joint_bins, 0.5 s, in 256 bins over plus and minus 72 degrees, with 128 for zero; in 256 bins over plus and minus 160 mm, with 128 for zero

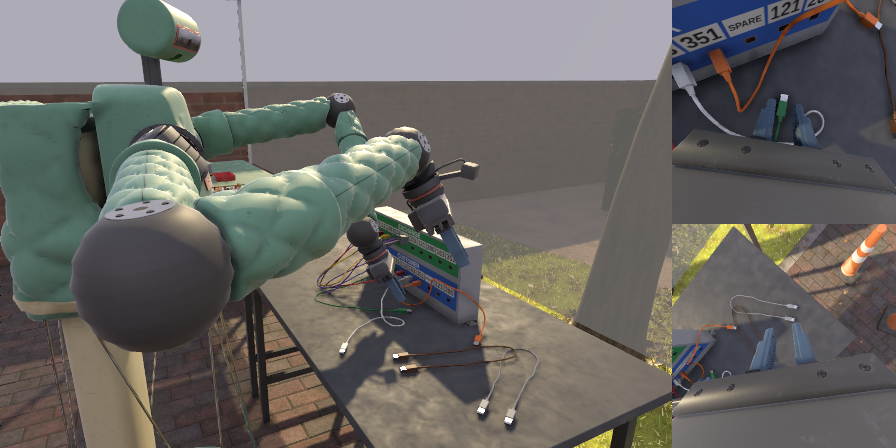R joints 129 91 -124 137 -116 86 -106, 570 -502 315, 44 -23 -87, -47 -88 0, 24. L joints 101 13 -129 118 -137 52 -79, 643 -109 56, 45 -24 -86, -46 -89 0, 24. Torso joints 716. Base. Camera 150 -1140 590, 28 92 -28, 96 -29 -2

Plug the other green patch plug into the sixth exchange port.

128 128 128 128 128 128 128 55 126 128 128 127 127 128 128 55 128 128 128 128
